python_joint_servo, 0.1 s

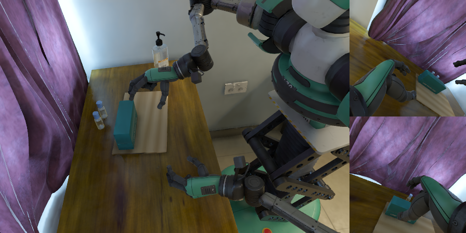R joints 102 62 -104 137 18 -81 108, 510 -163 992, 50 6 -87, 84 -29 46, 80, tips 15 -1 124, 24 94 125, 6 94 125, -10 40 66, -22 39 59. L joints 40 60 -74 122 135 27 1, 457 34 881, 27 -93 -25, -96 -28 1, 54, tips 15 -12 125, 24 -82 126, 6 -81 125, -10 -40 66, -22 -39 59. Torso joints 237. Base. Camera 548 428 1508, -15 -68 -72, -96 27 -6
right.servo_j([1.788, 1.075, -1.823, 2.390, 0.306, -1.406, 1.878])
right.gripper.move(0.080)
right.move_thumb(0.015, -0.001, 0.124)
right.move_index(0.024, 0.094, 0.125)
right.move_middle(0.006, 0.094, 0.125)
right.move_ring(-0.010, 0.040, 0.066)
right.move_little(-0.022, 0.039, 0.059)
left.servo_j([0.692, 1.052, -1.291, 2.137, 2.351, 0.471, 0.010])
left.gripper.move(0.054)
left.move_thumb(0.015, -0.012, 0.125)
left.move_index(0.024, -0.082, 0.126)
left.move_middle(0.006, -0.081, 0.125)
left.move_ring(-0.010, -0.040, 0.066)
left.move_little(-0.022, -0.039, 0.059)
torso.move(0.237)
base.move(0.000, 0.000, 0.000)

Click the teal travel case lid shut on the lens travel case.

finish()
